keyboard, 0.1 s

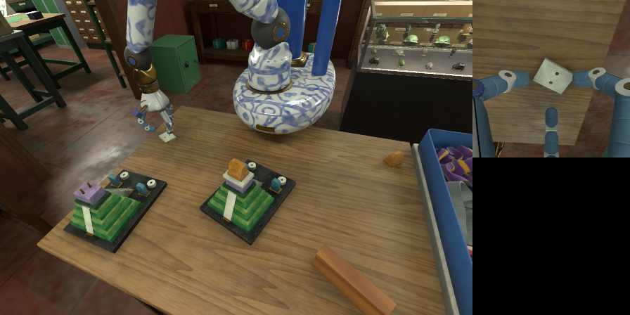R -296 465 664, 0 100 -1, -68 1 74, 59, tips 0 -37 139, 33 19 139, -32 19 139. Base. Camera 1318, -5 69 72, 100 7 0

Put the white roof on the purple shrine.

> w1 x1
